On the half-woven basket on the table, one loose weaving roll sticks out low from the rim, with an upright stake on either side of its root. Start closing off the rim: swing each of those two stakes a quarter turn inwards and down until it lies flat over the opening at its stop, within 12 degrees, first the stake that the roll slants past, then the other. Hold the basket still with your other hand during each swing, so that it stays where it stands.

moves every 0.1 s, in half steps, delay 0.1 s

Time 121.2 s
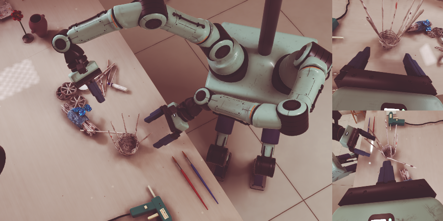C560 R424859464546569443422499437000e469799508 L461887447418550473469500595094e572832430

R498570456501470502500 L422536474492498523500
R505566457501476502500 L429526476492498523500
R517558461 L441518480
R524548467500492500500 L453512484497500510497
R527540475
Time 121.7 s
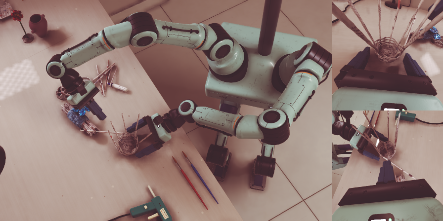C560 R424873455555569454436499423000e461810500 L445894442413537469466500594094e561849431

R523530481 L488504496499500503497
R515518488
L499500498500500500497
R502502499
L499498498500500500497
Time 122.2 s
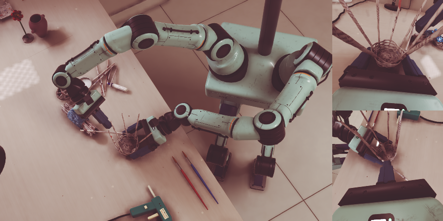C560 R428879451556569454437499422000e461810498 L442895441412535468466500594085e559851433

L500500500
R500500500 L500500500500500500497
hold
R504500499 L500500500500500500497
R512498491498500501500 L500500500
